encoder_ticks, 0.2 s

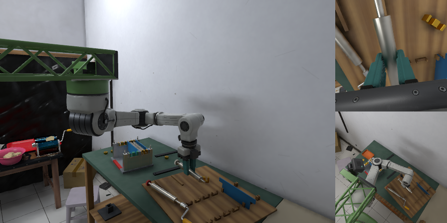R joints -27 78 86 113 -76 -96 21, 692 -203 115, 8 -3 -100, 96 -26 8, 24. Torso joints 353. Base. Camera -2 -701 569, 72 67 -21, 69 -73 4
1741,2938,3024,3330,1179,951,2286,24,353,0,0,2048

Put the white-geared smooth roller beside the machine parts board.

1846,2933,3028,3246,1182,961,2267,0,352,0,0,2048
